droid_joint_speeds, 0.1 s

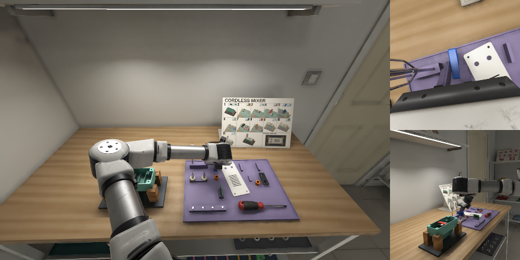R joints -27 95 104 118 125 69 -84, 720 -246 50, 51 -15 -85, -29 -96 0, 19. Torso joints 681. Base. Camera 255 -21 637, 78 -19 -60, -24 -97 0

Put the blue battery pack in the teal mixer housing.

[-0.13, 0.29, -0.43, 0.32, -0.44, 0.31, -0.07, 1.00, 0.001, 0.000, 0.000, 0.00]
